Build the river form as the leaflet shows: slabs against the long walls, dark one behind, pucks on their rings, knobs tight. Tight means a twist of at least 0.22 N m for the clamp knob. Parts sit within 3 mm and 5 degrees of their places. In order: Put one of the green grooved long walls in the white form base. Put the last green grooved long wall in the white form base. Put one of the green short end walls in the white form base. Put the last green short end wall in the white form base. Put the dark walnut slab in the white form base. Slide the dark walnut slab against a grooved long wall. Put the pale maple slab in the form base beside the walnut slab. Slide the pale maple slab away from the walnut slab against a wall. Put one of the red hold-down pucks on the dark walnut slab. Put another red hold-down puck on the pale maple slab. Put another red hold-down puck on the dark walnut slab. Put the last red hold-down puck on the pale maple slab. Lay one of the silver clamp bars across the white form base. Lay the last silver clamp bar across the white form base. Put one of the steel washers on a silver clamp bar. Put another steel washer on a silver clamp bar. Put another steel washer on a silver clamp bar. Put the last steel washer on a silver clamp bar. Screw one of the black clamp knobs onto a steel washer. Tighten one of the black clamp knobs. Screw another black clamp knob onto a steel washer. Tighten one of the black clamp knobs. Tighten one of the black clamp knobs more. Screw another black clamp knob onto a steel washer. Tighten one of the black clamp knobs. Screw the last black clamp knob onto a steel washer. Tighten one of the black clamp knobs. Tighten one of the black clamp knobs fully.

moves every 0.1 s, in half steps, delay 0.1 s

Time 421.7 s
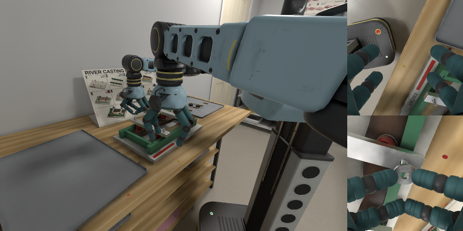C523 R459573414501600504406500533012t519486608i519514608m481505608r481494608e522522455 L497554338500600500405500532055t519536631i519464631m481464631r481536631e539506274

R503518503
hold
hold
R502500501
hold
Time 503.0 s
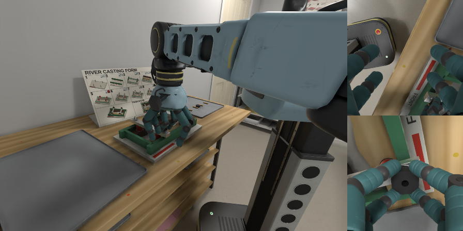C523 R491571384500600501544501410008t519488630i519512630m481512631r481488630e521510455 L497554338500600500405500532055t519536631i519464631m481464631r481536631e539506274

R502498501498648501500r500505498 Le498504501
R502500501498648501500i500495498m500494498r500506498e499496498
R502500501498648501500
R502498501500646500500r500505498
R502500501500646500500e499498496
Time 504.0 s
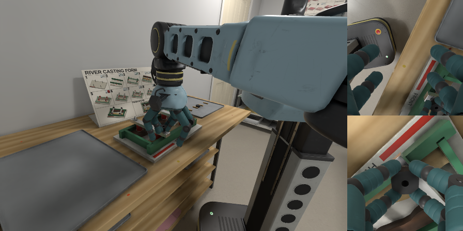C523 R491571384500600500400500499008t519488631i519512630m481512630r481488630e521509455 L497554338500600500405500532055t519536631i519464631m481464631r481536631e539506274

R502500501500648500500
R502500501500648500500
R502500501500646500500e502494499
R502500501500646500500 Le497508503
R502498501500640500500i500496499m500496498r500504499
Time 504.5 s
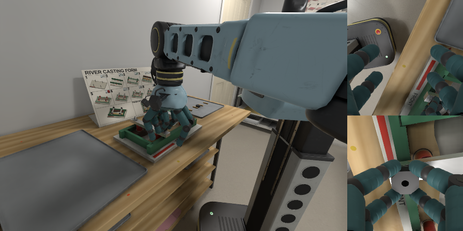C523 R491571384500600500446500584008t519488630i519512630m481512630r481488630e521508455 L497554338500600500405500532055t519536631i519464631m481464631r481536631e539507274

R502498501500604500500t500501500i500499500m500499500r500501500
Rt500499500i500501500m500501500r500499500
Rt500497500i500503500m500503500r500497500
Rt500495500i500505500m500505500r500495500
Rt500490500i500510500m500509500r500490500
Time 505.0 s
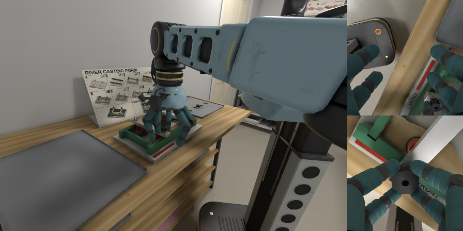C523 R491571384500600500498500600012t519486631i519514630m481515631r481486630e521507455 L497554338500600500405500532055t519536631i519464631m481464631r481536631e539507274

hold
Rt499495500i500505500m500504500r500495500
hold
hold
R501490502
R501482502
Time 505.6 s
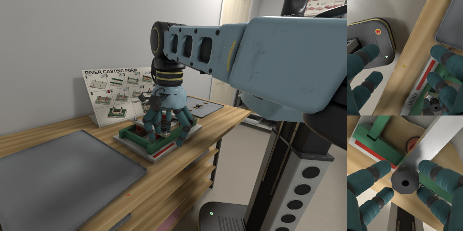C523 R491571384500600500498500600029t518477631i519523631m481522631r481478631e521506455 L497554338500600500405500532055t519536631i519464631m481464631r481536631e539507274

R502474501
R503470503
R504466505
R504462514500496500500t500493500i500507500m500507500r500493500
R509466539500486500500t500492500i500508500m500508500r500491500
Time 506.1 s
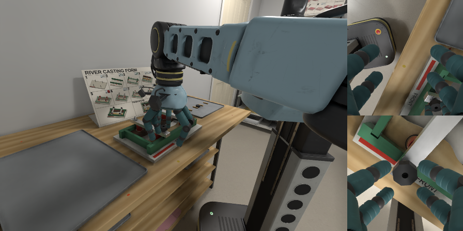C523 R492565385500600500498500600032t518476631i519524631m481524631r481477631e521504456 L497554338500600500405500532055t519536631i519464631m481464631r481536631e539507274

R515474571500474500500
R520484604500462500500
R525492628500454500500
R528496642500448500500
R530500647502446499500e559500627
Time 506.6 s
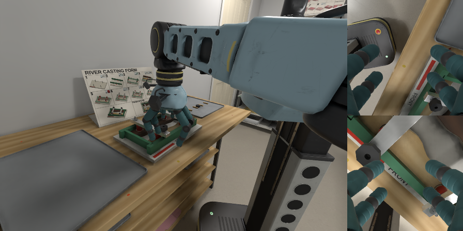C523 R495562404499600499474501597045t518469631i519530631m481530631r481469631e526503474 L497554338500600500405500532055t519536631i519464631m481464631r481536631e539507274

R530500647502446499500
R530500647502446499500
R530500647501444498500
R530500649501444498500
R528500650501444498500
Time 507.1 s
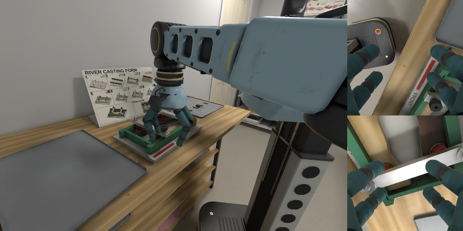C523 R500562432499600499440500580045t518469631i519530631m481530631r481469631e542504497 L497554338500600500405500532055t519536631i519464631m481464631r481536631e539507274

R528500650502444499500e605510579
R528500648502444499500e608510570
R530500647502446499500e612508561
R530504647502446499500
R530506647502446499500
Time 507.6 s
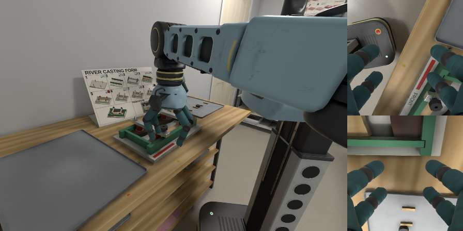C523 R505562461499600499415500553045t518469631i519530631m481530631r481469631e564507512 L497554338500600500405500532055t519536631i519464631m481464631r481536631e539507274

R528512648504444499500
R527516646504444499500
R527522646504446499500
R529524645502446499500
R529526645502446499500
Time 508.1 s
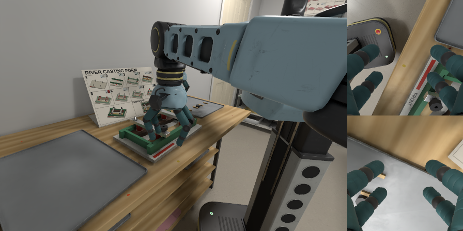C523 R510565490500600499402500518045t518469631i519530631m481530631r481469631e582510516 L497554338500600500405500532055t519536631i519464631m481464631r481536631e539507274

R530526647502446499500
R529526645502446499500
R529526645502446501500
R529526645502446501500
R529526645502446501500
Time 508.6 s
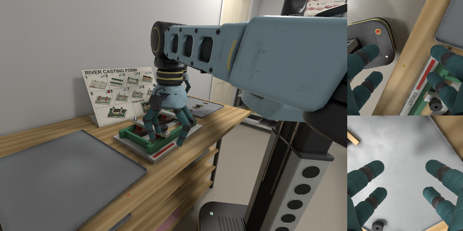C523 R515570519500600499402499481045t518469631i519530631m481530631r481469631e592511517 L497554338500600500405500532055t519536631i519464631m481464631r481536631e539507274

R529526645504446499500
R529526645504446499500
R529526645504446501500
R527524646502446501500
R529524643502446501500
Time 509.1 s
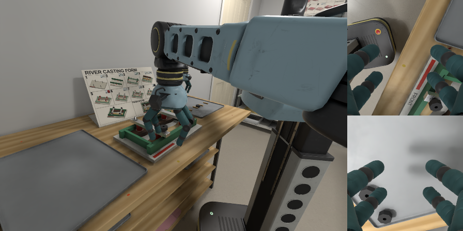C523 R520576547500600499415499447045t518469631i519530631m481530631r481469631e590511517 L497554338500600500405500532055t519536631i519464631m481464631r481536631e539507274

R527524636504448501500
R523520614504456501500
R519514586504466501500
R512508553e459498495
R507502525
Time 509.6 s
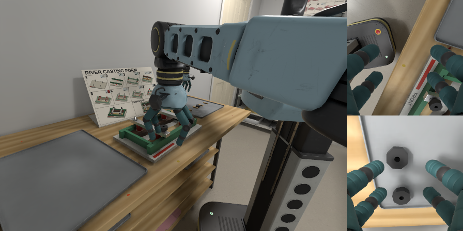C523 R524580568500600498433499426045t518469631i519530631m481530631r481469631e579513516 L497553339500600500405500532055t519536631i519464631m481464631r481536631e539506274

hold
hold
hold
R502498499502500499500
R501506498
R501518498
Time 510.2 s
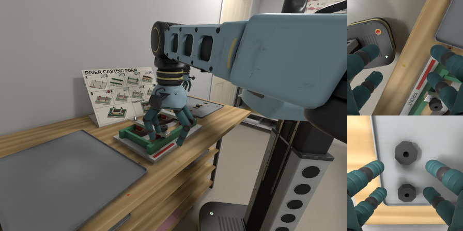C523 R524580570500600500434500425045t518469631i519530631m481530631r481469631e578512516 L497554338500600500405500532055t519536631i519464631m481464631r481536631e539506274

R501534498
R501548498
R503550497
R501540496
R501526498t500511500i500489500m500489500r500511500
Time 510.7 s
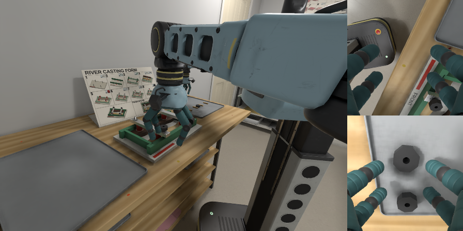C523 R524588570500600500434500425045t518469631i519530631m481530631r481469631e575515515 L497554338500600500405500532055t519536631i519464631m481464631r481536631e539506274

R501514498t500508499i500488498m500488498r500512498
Rt500503500i500497500m500497500r500503500
Rt500504501i500500501m500496501r500503501
Rt500503500i500496500m500496500r500503500
Rt500516494i500475491m500475490r500525491
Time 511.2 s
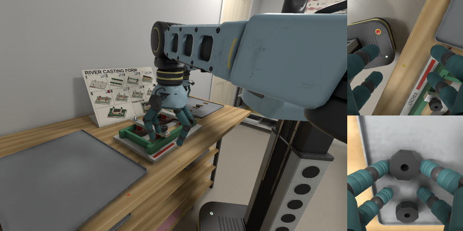C523 R524590570500600500434500425030t518478631i519524631m481521631r481477631e575515515 L497554338500600500405500532055t519536631i519464631m481464631r481536631e539506274

Rt500526487i500459478m500462477r500539478
Ri500462478m500469480r500532481
R501494498t500522491i500465482m500483491r500517491
R503486497t500517494i500470487m500489495r500512495
R503470497t500515496i500473489m500492497r500509497
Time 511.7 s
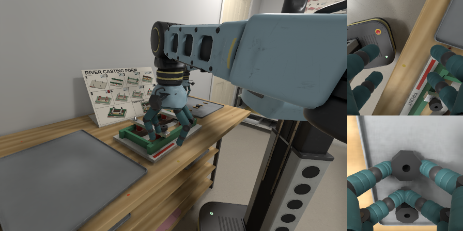C523 R524590570500600500434500425025t518481630i519522631m481505625r481494626e575515515 L497554338500600500405500532055t519536631i519464631m481464631r481536631e539506274

R501452498t501513496i500476491m500494497r500506497
R501442498t501511497i500480493m500497499r500503499
R501440498t500509497i500484495m500500501r500499500
R501452498t500507498i500487496m500502501r500498501
Rt500506499i500488497m500504502r500496502
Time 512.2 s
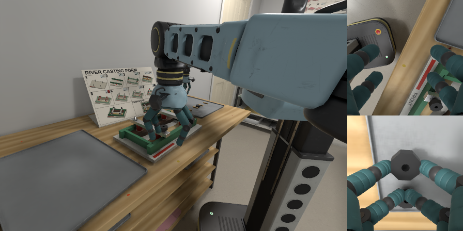C523 R524581570500600500434500425026t519479630i519522631m481506627r481492627e578513516 L497554338500600500405500532055t519536631i519464631m481464631r481536631e539506274

Rt500505499i500490497m500505501r500496501
R501494498m500504501r500496501
Rt500505499i500492498m500504501r500496501
Rt500506499i500491498m500501501r500499501
Rt500508498i500488497m500498500r500502500
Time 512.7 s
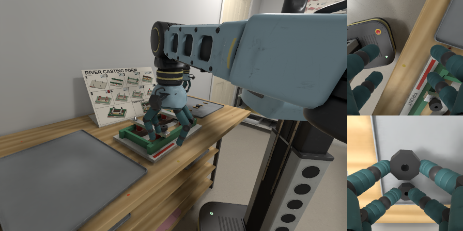C523 R524579570500600500434500425027t519479631i519522631m481512629r481487629e578512516 L497554338500600500405500532055t519536631i519464631m481464631r481536631e539506274

Ri500487496m500497499r500503499
R503498495t500507498i500488496m500498499r500501499
R502496493t500505499i500492498m500502501r500497501
Rt500504499i500493498m500504501r500495501
Rt500503499i500494498m500505501
Rm500504501r500497501
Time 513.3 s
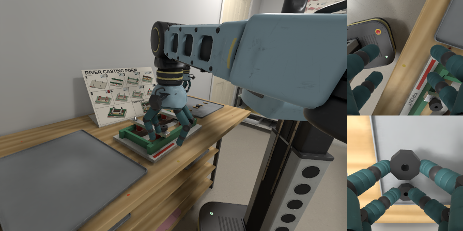C523 R524579569500600500434500425028t519478631i519522631m481513629r481485629e579512516 L497553338500600500405500532055t519536631i519464631m481464631r481536631e539506274

R501498498t500505499i500491498m500500501r500501500
Rt500508497i501487496m500494498r500506498
R501498496t500511497i501484495m500491497r500509497
R495496483500492500500t500509498i501486496m500494498r500506498
R488492464500484500500t500508498m500498499r500502499
R475486432500470500500t500506499i501489497m500503501r500497501
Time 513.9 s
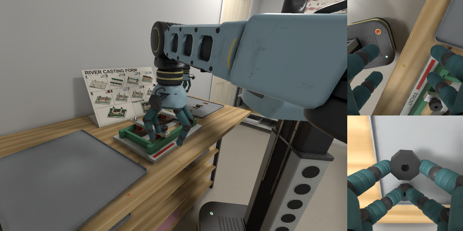C523 R524579568500600500436500424027t519479631i519521631m481507627r481492627e580512516 L497554338500600500405500532055t519536631i519464631m481464631r481536631e539506274

R465480404500460500500t500505499i501491498m500505502r500495502
R457476379500450500500t500504499i501493498m500506502r500494502
R452474368500444500500t500503499i501494499m500506502r500494502
R448472363500440500500i501495498
R448474363498440501500t500504499i501494498m500502500r500498500
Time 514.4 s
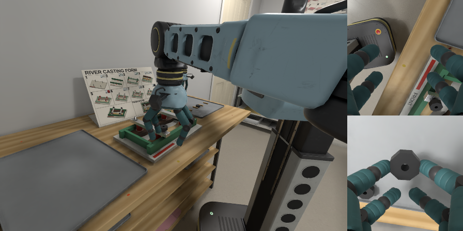C523 R516575548500600501461501408028t519478631i519522631m481514630r481485630e586511517 L497553338500600500405500532055t519536631i519464631m481464631r481536631e539506274

R448474363498440501500t500506498i501491497m500497499r500503499
R448474363498440499500t500508498i501487496m500494498r500506498
R448474361498440499500t500510497i501485495m500492497r500508497
R448474361498440499500i501485496r500506498
R448474361498440501500t500508498i501487496m500498499r500502499e444494492
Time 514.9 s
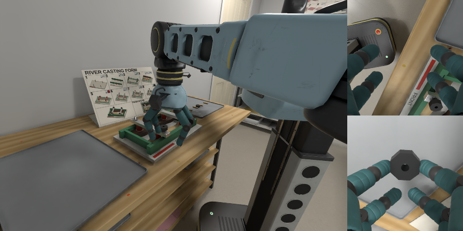C523 R506571525500600501496501400027t519479631i519522631m481510628r481489628e583511516 L497554338500600500405500532055t519536631i519464631m481464631r481536631e539506274

R448474363498440501500t500506499i501488497m500502501r500498501e437492490
R448474363498440501500t500505499i501490497m500504502r500496502e430492486
R450476362498440501500t500505499i501492498m500505502r500495502e422494482
R448474363498440501500t500504499i501493498m500505502r500495502e415494471
R450474362500442500500i501494498m500504501r500496501e414490465
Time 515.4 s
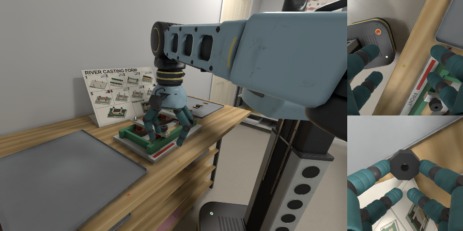C523 R494566495500600501541501409027t519478631i519521631m481511629r481488629e567509513 L497554338500600500405500532055t519536631i519464631m481464631r481536631e539506274

R450476362500442500500i501494499m500503501r500497501
R450480362498440501500i501493498m500501500r500499500
R448484363498440501500t500506498i501491497m500498499r500502499
R448490363498440501500i501490497
R448494363498440501500i501490497m500497499r500503499
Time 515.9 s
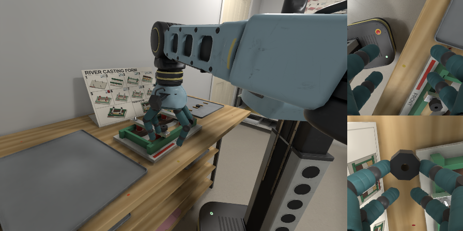C523 R484562468500600501574500432027t519478631i519522631m481513629r481486629e549508504 L497554338500600500405500532055t519536631i519464631m481464631r481536631e539506274

R448498363498440501500t500507498i501488496m500496499r500504499e411496418
R448498363499440502500t500508498i501487496m500496499r500504499e413494408
R448498363499440502500i501487496e419492400
R448500363499440502500t500507499i501488497m500499500r500501500
R448500363501440502500t500506498i501490497m500501500r500498500
